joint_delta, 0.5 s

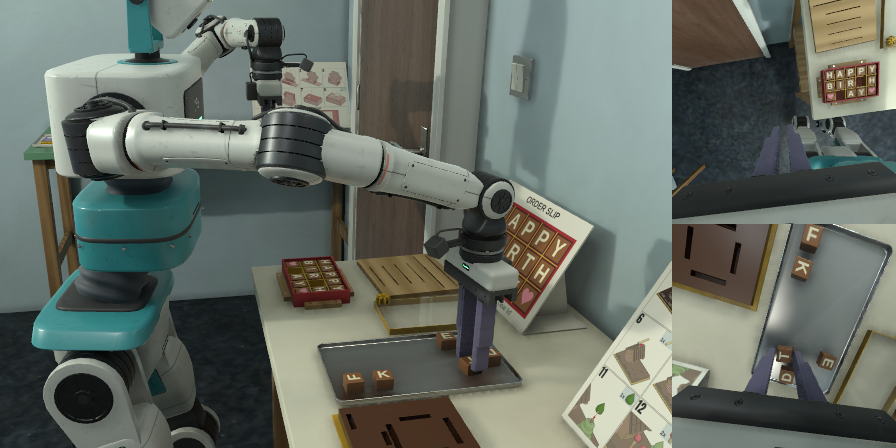R joints 97 31 -120 59 -70 71 6, 596 -287 32, 0 0 -100, -31 95 0, 33. L joints 146 70 -118 141 -60 93 76, 260 260 218, 0 0 -100, 16 -99 0, 14. Torso joints 381. Base. Camera 335 -1200 562, 5 94 -33, 100 -5 2

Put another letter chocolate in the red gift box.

R500500500501500500501495 B500500500
